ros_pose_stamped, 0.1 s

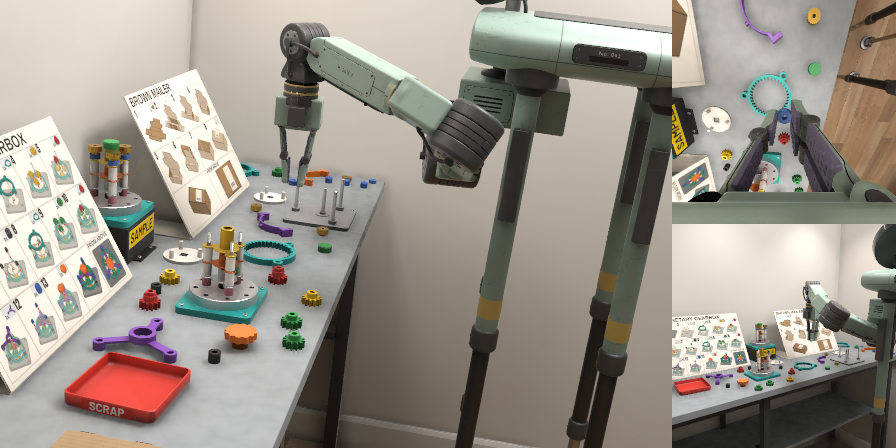R 501 188 164, -1 -1 -100, -99 -15 1, 17. Base. Camera 110 1742 600, 18 -93 -31, -97 -22 10
pose: {position: {x: 0.5010, y: 0.1877, z: 0.1638}, orientation: {x: 0.758, y: -0.652, z: 0.001, w: 0.005}}
gripper: {position: 0.0167}
base: {forward: 0.0000, left: 0.0000, turn_left: 0.000}

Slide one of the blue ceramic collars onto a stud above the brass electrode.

pose: {position: {x: 0.5052, y: 0.2428, z: 0.1668}, orientation: {x: 0.754, y: -0.657, z: -0.001, w: 0.002}}
gripper: {position: 0.0120}
